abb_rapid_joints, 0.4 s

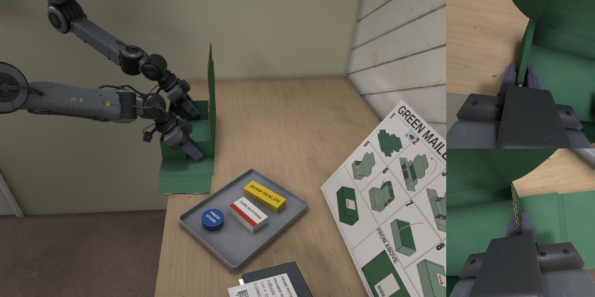R joints 9 17 -53 73 14 -44 44, 476 -113 842, 56 1 -83, 1 -100 -1, 7. L joints -4 8 -31 79 17 -39 19, 462 125 857, 58 -2 -81, 0 -100 3, 21. Torso joints 661. Base. Camera 541 -923 1455, 1 80 -59, 100 -4 -3
T_ROB_R: MoveAbsJ [9.1,16.6,-52.7,73.0,14.0,-43.6,44.0], vmax, fine, tool0;
T_ROB_R: g_MoveTo 7.2;
T_ROB_L: MoveAbsJ [-4.3,7.5,-31.0,79.5,17.0,-39.3,18.8], vmax, fine, tool0;
T_ROB_L: g_MoveTo 21.3;
Set_torso [661.2];
Set_base [0.0,0.0,0.0];

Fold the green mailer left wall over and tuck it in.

T_ROB_R: MoveAbsJ [8.9,16.6,-53.2,72.4,14.3,-42.5,44.0], vmax, fine, tool0;
T_ROB_R: g_MoveTo 0.0;
T_ROB_L: MoveAbsJ [-3.7,7.2,-32.1,78.7,20.1,-40.2,17.7], vmax, fine, tool0;
T_ROB_L: g_MoveTo 0.0;
Set_base [0.0,0.1,0.0];
